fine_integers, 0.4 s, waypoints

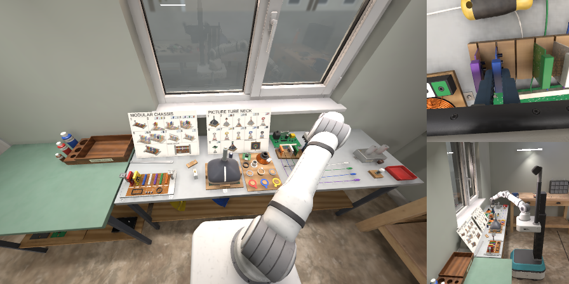R 588 -499 73, 0 -2 -100, 6 100 -2, 11. Base. Camera 4 145 771, 69 -4 -72, -5 -100 0
58840,-49894,7343,928,31365,-289,1087,0,0,0

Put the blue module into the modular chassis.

58513,-48050,17396,-56,30931,-693,0,0,-1,-1
